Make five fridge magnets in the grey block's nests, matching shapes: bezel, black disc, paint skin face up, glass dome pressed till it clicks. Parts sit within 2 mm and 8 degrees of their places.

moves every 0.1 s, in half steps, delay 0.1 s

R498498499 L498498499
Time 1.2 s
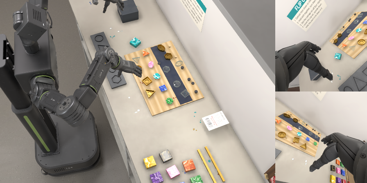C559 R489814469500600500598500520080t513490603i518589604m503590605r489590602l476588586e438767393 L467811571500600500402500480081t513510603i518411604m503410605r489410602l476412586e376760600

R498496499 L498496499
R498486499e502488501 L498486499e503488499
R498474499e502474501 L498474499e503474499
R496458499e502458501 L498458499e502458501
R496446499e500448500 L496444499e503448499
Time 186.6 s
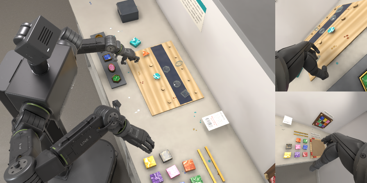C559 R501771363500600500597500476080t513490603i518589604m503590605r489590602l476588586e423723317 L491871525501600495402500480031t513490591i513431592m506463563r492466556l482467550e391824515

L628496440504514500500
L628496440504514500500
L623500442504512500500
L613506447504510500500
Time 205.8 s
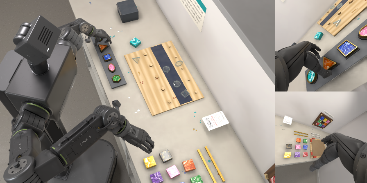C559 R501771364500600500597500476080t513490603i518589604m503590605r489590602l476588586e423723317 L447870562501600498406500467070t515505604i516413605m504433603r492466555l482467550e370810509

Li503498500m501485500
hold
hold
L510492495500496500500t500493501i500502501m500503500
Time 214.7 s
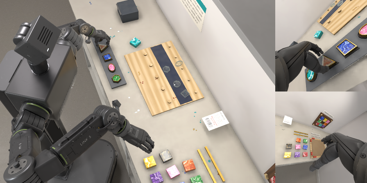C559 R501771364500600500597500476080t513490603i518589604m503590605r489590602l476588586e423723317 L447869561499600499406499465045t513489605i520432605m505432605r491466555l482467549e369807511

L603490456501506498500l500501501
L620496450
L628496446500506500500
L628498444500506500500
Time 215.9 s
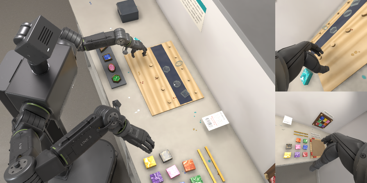C559 R501771364500600500597500476080t513490603i518589604m503590605r489590602l476588586e423723317 L503868537500600499404500474045t513489605i520432605m505432605r491466556l482468550e407828520

L626496445501506498500
L626496445501506498500
L621500448501506498500
L611508450501506498500
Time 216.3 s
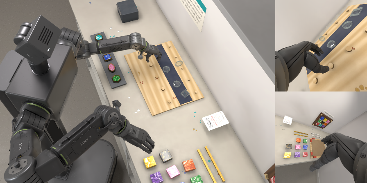C559 R501771364500600500597500476080t513490603i518589604m503590605r489590602l476588586e423723317 L523868529500600499403500477045t513489605i520432605m505432605r491466556l482468550e426832519

L586520460
L555530474
L525530486500502500500
L507520494
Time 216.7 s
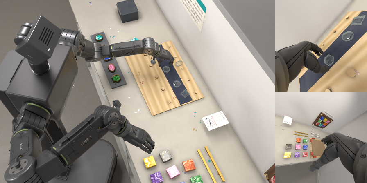C559 R501771363500600500597500476080t513490603i518589604m503590605r489590602l476588586e423723317 L539870522500600500402500479045t513489605i520432605m505432605r491466556l482468550e441832515

L499510497
hold
hold
hold
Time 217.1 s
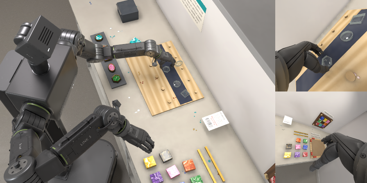C559 R501771364500600500597500476080t513490603i518589604m503590605r489590602l476588586e422723317 L540873521500600500402500480045t513489605i520432605m505432605r491466556l482468550e442832514

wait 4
L497498501
hold
L496496500
hold
hold
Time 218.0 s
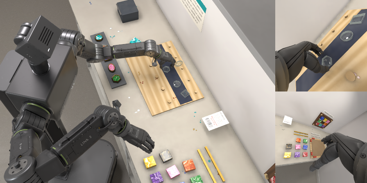C559 R501771364500600500597500476080t513490603i518589604m503590605r489590602l476588586e422723317 L540873521500600500402500480045t513489605i520432605m505432605r491466556l482468550e442832514

hold
hold
L500510500
L500520500501498498500
L500526500
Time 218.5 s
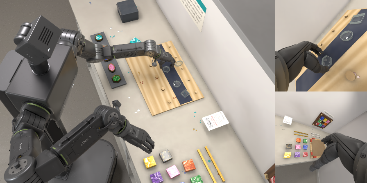C559 R501771364500600500597500476080t513490603i518589604m503590605r489590602l476588586e422723317 L540874521500600500402500480045t513489605i520432605m505432605r491466556l482468550e442832514

L498524499t500497500i500503500m500502500
L498518499t500495500i500505500m500505500
L498510499i500505500
Lt500495500i500505500m500505500
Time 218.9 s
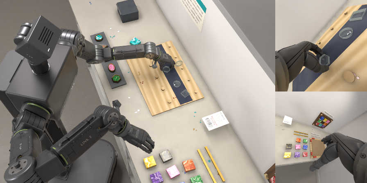C559 R501771364500600500597500476080t513490603i518589604m503590605r489590602l476588586e422723317 L540878521501600500402501479037t513486605i520437605m505436605r491466556l482468550e442833513

Lt500495500i500505500m500505500
L498500499t500501500i500501500m500502500
Lt500496499i500502499l501500499
Lt500490498i500504499m500503499r500500497l501500498
hold
Lt501490498i499505499m500504499l501500498
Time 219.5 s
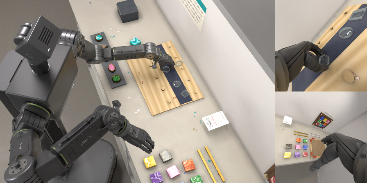C559 R501771364500600500597500476080t513490603i518589604m503590605r489590602l476588586e423723317 L540878521501600500402501479033t513484604i520438605m505438605r491466553l482468549e442833513

Lr500500498l501500498
L497488501r500500498
L496468500r500500498l500500498
L484448498500502500500
L461436491500508500500t501491499r500500498l500500498
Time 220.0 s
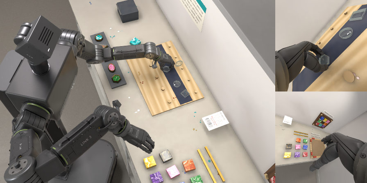C559 R501771364500600500597500476080t513490603i518589604m503590605r489590602l476588586e423723317 L540877521501600500402501479033t513484604i519439605m505438605r492466551l483467546e442833513

L437444485500518500500e444498523
L418462479500530500500
L400482477500540500500r500499498l500499499
L384494473500548500500
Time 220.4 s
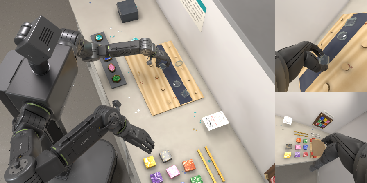C559 R501771364500600500597500476080t513490603i518589604m503590605r489590602l476588586e422723317 L532868520501600500401501486033t513484604i519439605m505438605r492466550l482467545e434832517

L373498468499550502500
L367498468497552501500
L363498467497552501500
L363500467498552499500
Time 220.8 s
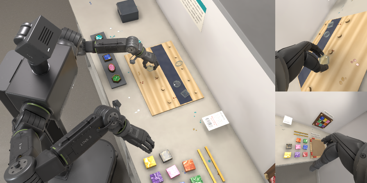C559 R501771364500600500597500476080t513490603i518589604m503590605r489590602l476588586e423723317 L514867515501600501401501513033t513484605i519439605m505438605r492466548l482466544e416828523

L363500467500550500500
L363500467500550500500e391430521
L367498466499548502500e402426516
L375498469497546501500e411430509
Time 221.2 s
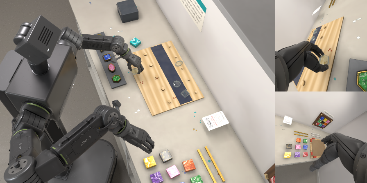C559 R501771364500600500597500476080t513490603i518589604m503590605r489590602l476588586e423723317 L492867510501600500408501539033t513484605i519439605m505438605r492466548l482466544e398818528

L396502475497540501500e427448495
L423506483498528499500e448472484
L452508490500518500500e468488483
Le483498489
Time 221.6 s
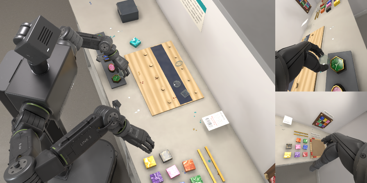C559 R501771364500600500597500476080t513490603i518589604m503590605r489590602l476588586e423723317 L474868506501600500420501560033t513484605i519439605m505438605r492466548l482466544e384809527

hold
hold
hold
L498498499
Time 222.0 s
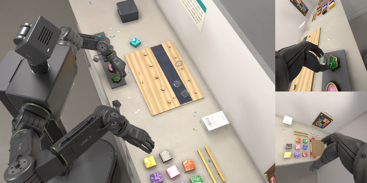C559 R501771364500600500597500476080t513490603i518589604m503590605r489590602l476588586e423723317 L472868505501600500422501562033t513484605i519439605m505438605r492466548l482466544e383809526

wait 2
L488502498e490500488
L478506496e481502478
L474512494e478508468
L477518493500502500500e482514468
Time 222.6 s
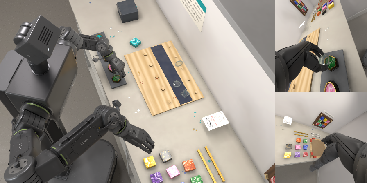C559 R501771364500600500597500476080t513490603i518589604m503590605r489590602l476588586e423723317 L470869505501600500422501562033t513484605i519439605m505438605r492466548l482466544e382809525

L486520497
L493520497t500493499i500504500r500499499l500499499
Lt500498500i500501500m500501500l500499500
L498510499t500501500i500499500m500499500r500501500l500500501
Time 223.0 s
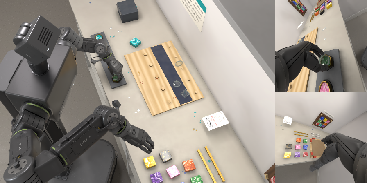C559 R501771363500600500597500476080t513490603i518589604m503590605r489590602l476588586e423723317 L468872504501600500422501563033t513484605i520438605m505438605r492465548l482466543e380811521

Lt500501500i500499500r500501501l500501501
Lt500502500i500498500m500498500
Lt500502500i500497500m500497500
Lt500503500m500497500
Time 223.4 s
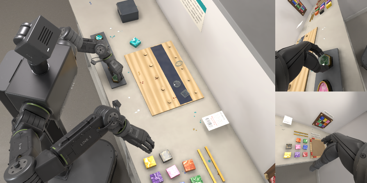C559 R501771363500600500597500476080t513490603i518589604m503590605r489590602l476588586e423723317 L468873504501600500422501563038t513486605i520436605m505436605r492466548l482467544e380812520

Lt500502500i500498500r500500502l501500501
Lt500501500r500502503l501501502
Li500499500r500500505l500501504
Ll500500503
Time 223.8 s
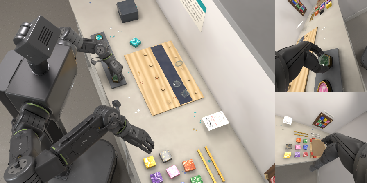C559 R501771363500600500597500476080t513490603i518589604m503590605r489590602l476588586e423723317 L468873504501600500422501563042t513488605i520434605m505434605r492467551l482467546e380812520

Lr500500502l500500502
Lr500500502l501500501
L504488500i500499500m500499500l500500501
L511470498l500500501
L528460494500492500500l500500501
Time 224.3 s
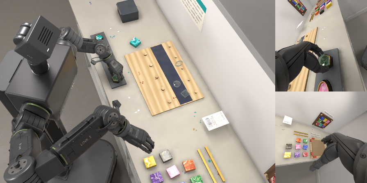C559 R501771363500600500597500476080t513490603i518589604m503590605r489590602l476588586e423723317 L468873504501600500422501563043t513489605i520433605m505434605r492466555l482468549e380812521

L547466488500480500500
L571480482500466500500
L595490476500456500500e566582457
L614496471498452499500e586596443
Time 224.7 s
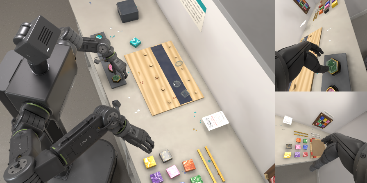C559 R501771364500600500597500476080t513490603i518589604m503590605r489590602l476588586e423723317 L477868502501600500415501553043t513489605i520433605m505433605r492466555l482468550e386819519

L624496468498450499500
L626496467500448500500
L626496467501448498500
L626496467501448498500e623562431
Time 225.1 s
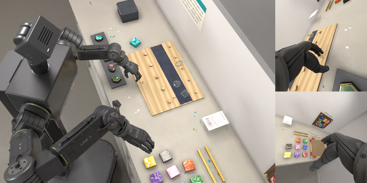C559 R501771363500600500597500476080t513490603i518589604m503590605r489590602l476588586e423723317 L494867498500600499405500532043t513489605i520433605m505433605r492466555l482468550e399830511

L626496467501448498500e625548441
L626496467500448500500e629532455
L628496468500448500500e632520456
L628498468501448498500e633512450
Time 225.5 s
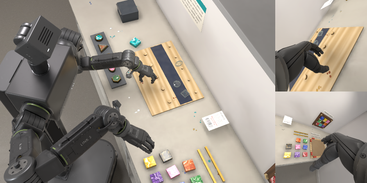C559 R501771363500600500597500476080t513490603i518589604m503590605r489590602l476588586e423723317 L514867492500600499400500503043t513489605i520433605m505433605r492466555l482468550e418839501

L628498468501448498500e633500455
L626498467503448499500e633490450
L626496467503448499500e636476458
L625496469501448498500e635466449
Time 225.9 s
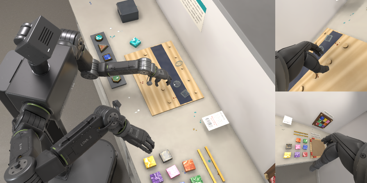C559 R501771363500600500597500476080t513490603i518589604m503590605r489590602l476588586e423723317 L535867487500600499403500475043t513489605i520433605m505433605r492466555l482468550e440840494

L625496469501448498500
L613502473500452500500
L590508477500460500500
L562520483500472500500
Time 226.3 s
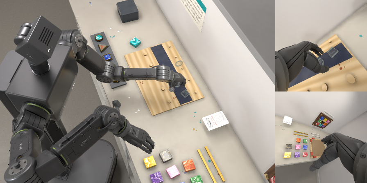C559 R501771363500600500597500476080t513490603i518589604m503590605r489590602l476588586e422723317 L555867482500600500415500448043t513489605i520433605m505433605r492466555l482468550e461834485

L537532488
L517534494
L504524500
L500512500
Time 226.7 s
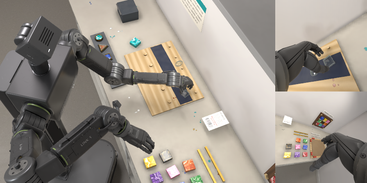C559 R501771363500600500597500476080t513490603i518589604m503590605r489590602l476588586e422723317 L564871480500600500422500438043t513489605i520433605m505433605r492466555l482468550e470829479

hold
hold
hold
hold
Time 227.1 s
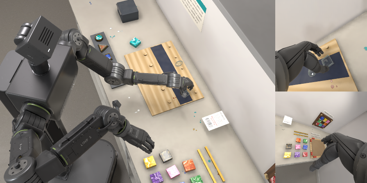C559 R501771363500600500597500476080t513490603i518589604m503590605r489590602l476588586e422723317 L564873480500600500422500438043t513489605i520433605m505433605r492466555l482468550e470829479

hold
L497510501
L499522502
L499528502
L499526502501500498500t500497500i500503500m500503500
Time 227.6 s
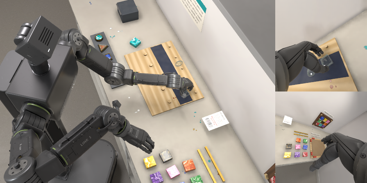C559 R501771363500600500597500476080t513490603i518589604m503590605r489590602l476588586e422723317 L564875480500600500422500438043t513489605i520433605m505433605r492466555l482468550e470829479

L497520501t500495500i500505500m500505500
Lt500495500i500505500m500505500
Lt500495500i500505500m500505500
Lt500496500i500505500m500505500
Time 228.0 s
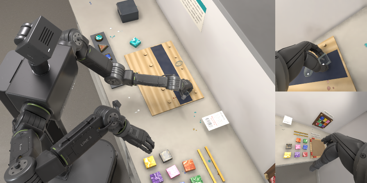C559 R501771363500600500597500476080t513490603i518589604m503590605r489590602l476588586e422723317 L564878480501600500422501438034t513484605i520438606m505438606r492466555l482468550e470829479

Lt500498500i500501500m500501500
Lt500493499i500503500m500502499r500500499l500499499
Lt501490498i500504499m500504498r500500497l501500498
Ll501500498
Lt501489498i499506499m500506499l501500498
Lr500500498l500500498
L499488502r500500498l500500498
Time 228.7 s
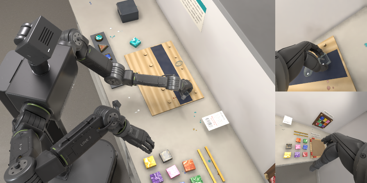C559 R501771363500600500597500476080t513490603i518589604m503590605r489590602l476588586e422723317 L564878480501600500422500438032t513483605i520439606m505439605r492466552l483467547e470829479

L497468501r500500498l500500498
L483448511
L454436525500502500500r500500498l500499498
L423442543500506500500
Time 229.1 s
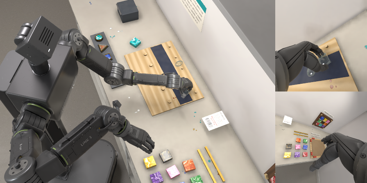C559 R501771363500600500597500476080t513490603i518589604m503590605r489590602l476588586e422723317 L562872481501600500421501438032t513483605i520439606m505439606r492467550l482467545e468830480

L397462557500508500500
L382480568500510500500r500499499l500499499
L375492570502510501500e384538567
L371498573502510501500
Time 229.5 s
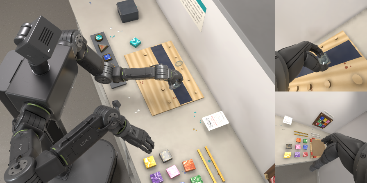C559 R501771363500600500597500476080t513490603i518589604m503590605r489590602l476588586e422723317 L548867489501600500419501441032t513483605i520439606m505439606r492466548l482466543e456836486

L371500573501510503500
L370500572499510502500t500490498r499499499
L370500572499510502500
L370498572500510500500
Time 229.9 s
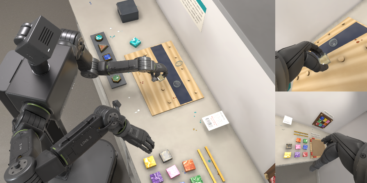C559 R501771363500600500597500476080t513490603i518589604m503590605r489590602l476588586e422723317 L525867502501600500416501446032t513484605i520439606m505439606r491465547l482465543e431840499

L371498573502510501500
L371500573502510501500e364464553
L371500573502510501500e365454551
L371500573500510500500e363442544
